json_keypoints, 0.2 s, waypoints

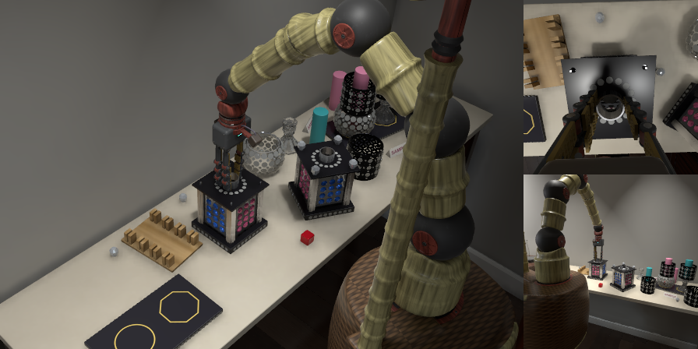R 575 169 940, 0 -1 -100, 30 -95 1, 40. Base. Camera -546 820 2056, 63 -42 -65, -52 -85 5
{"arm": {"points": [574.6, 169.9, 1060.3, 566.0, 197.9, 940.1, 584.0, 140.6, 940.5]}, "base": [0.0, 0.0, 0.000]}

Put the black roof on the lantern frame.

{"arm": {"points": [574.7, 169.6, 1059.6, 563.6, 203.4, 939.4, 586.0, 134.7, 939.8]}, "base": [0.6, -0.1, 0.000]}
